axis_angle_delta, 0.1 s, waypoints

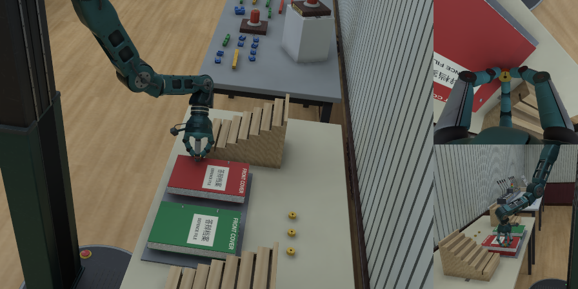R 363 207 820, 0 0 -100, -14 99 0, 18, tips 0 -19 152, 15 8 151, -15 9 151. Base. Camera 603 -1264 1900, -10 82 -57, 99 16 6

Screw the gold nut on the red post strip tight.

position: 0.0 -0.1 0.0; rotation: 0.00 0.00 -1.00 56.0; gripper: 0.3; thumb: 0.0 1.0 -0.5; index: -1.1 -0.7 -0.6; middle: 1.2 -0.7 -0.7
base: 0.0 0.0 0.0
